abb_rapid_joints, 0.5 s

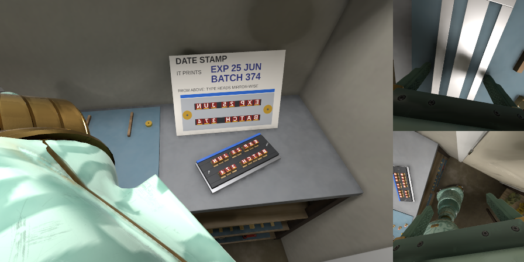R joints 141 44 -112 98 -98 120 -172, 428 -242 484, 2 0 -100, 0 -100 0, 110. L joints -34 37 68 63 79 -101 14, -17 728 22, -1 1 -100, 79 -61 -2, 110. Torso joints 408. Base. Head 46 51. Camera 96 54 619, 44 46 -77, 72 -70 0
T_ROB_R: MoveAbsJ [140.7,44.2,-112.3,97.5,-98.4,120.1,-171.9], vmax, fine, tool0;
T_ROB_R: g_MoveTo 110.0;
T_ROB_L: MoveAbsJ [-34.0,37.0,68.4,62.5,79.2,-101.2,13.6], vmax, fine, tool0;
T_ROB_L: g_MoveTo 109.8;
Set_torso [407.5];
Set_base [0.0,0.0,0.0];
Set_head [46.0,50.7];

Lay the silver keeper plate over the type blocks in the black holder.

T_ROB_R: MoveAbsJ [140.7,44.0,-112.2,97.5,-98.4,120.1,-171.8], vmax, fine, tool0;
T_ROB_L: MoveAbsJ [-33.6,37.1,68.0,61.8,78.6,-100.3,13.0], vmax, fine, tool0;
T_ROB_L: g_MoveTo 69.8;
Set_base [-0.1,0.1,0.0];
